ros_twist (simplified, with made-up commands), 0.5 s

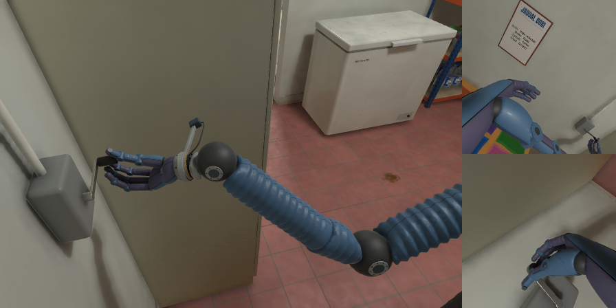R 1042 -499 1219, 91 -21 36, 31 -24 -92, 39, tips 15 14 144, 23 68 142, 6 69 143, -10 68 137. L 605 174 1437, 54 -82 -19, -83 -55 3, 116, tips 15 27 139, 23 -111 142, 6 -111 142, -11 -111 137. Camera 905 23 1662, -18 -71 -68, -96 26 -2

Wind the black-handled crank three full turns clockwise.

right_twist: {linear: {x: 0.000, y: -0.002, z: -0.001}, angular: {x: 0.00, y: 0.00, z: 0.00}}
right_gripper: {position: 0.027}
right_thumb: {thumb_x: -0.001, thumb_y: 0.011, thumb_z: 0.000}
right_index: {index_x: 0.000, index_y: -0.011, index_z: -0.001}
right_middle: {middle_x: 0.000, middle_y: -0.014, middle_z: 0.000}
right_ring: {ring_x: 0.000, ring_y: -0.010, ring_z: 0.000}
left_twist: {linear: {x: 0.000, y: -0.001, z: 0.000}, angular: {x: 0.00, y: 0.00, z: 0.00}}
left_gripper: {position: 0.116}
left_thumb: {thumb_x: 0.000, thumb_y: 0.000, thumb_z: 0.000}
left_index: {index_x: 0.000, index_y: 0.000, index_z: 0.000}
left_middle: {middle_x: 0.000, middle_y: 0.000, middle_z: 0.000}
left_ring: {ring_x: 0.000, ring_y: 0.000, ring_z: 0.000}
